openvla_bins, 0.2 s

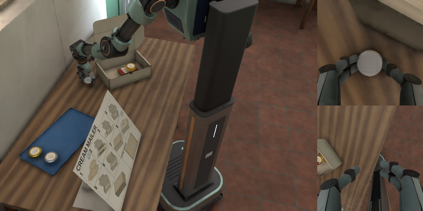R 177 -390 1773, -18 72 67, 98 5 21, 44, tips 0 -31 146, 12 30 146, -12 30 146. L -397 -143 1759, 3 63 77, 80 44 -40, 49, tips 0 33 145, 12 -33 146, -12 -32 146. Base. Camera 1944, 5 -71 -70

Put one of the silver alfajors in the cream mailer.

128 128 128 128 128 128 90 128 128 128 128 128 128 128 128 128 128 127 128 128 128 128 66 128 125 128 128 131 127 128 132 127 128 128 128
